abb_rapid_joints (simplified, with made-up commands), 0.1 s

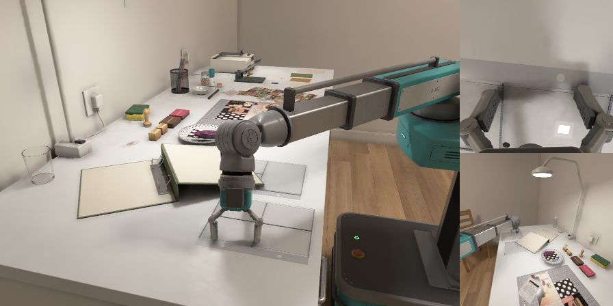R joints -51 134 164 18 -75 -49, 520 684 755, -8 39 -92, 99 14 -3, 70. Torso joints 434. Camera 381 1228 1200, 24 -87 -42, -96 -26 0
MoveAbsJ [-51.4,134.1,164.1,18.4,-75.3,-48.8], v10, fine, tool0;
g_MoveTo 70.0;
Set_torso [433.6];

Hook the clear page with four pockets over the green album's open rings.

MoveAbsJ [-51.4,135.0,165.0,18.3,-75.6,-48.7], v40, fine, tool0;
Set_torso [429.8];
